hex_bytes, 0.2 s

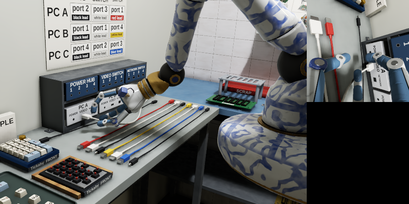R -141 322 872, -82 57 -3, -31 -42 85, 35, tips 0 -26 146, 22 13 146, -22 13 147. Base. Camera 383, 2 29 96, 100 -6 0

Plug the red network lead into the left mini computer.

87376480AA29872667C0F800800800800800800800800800800800800
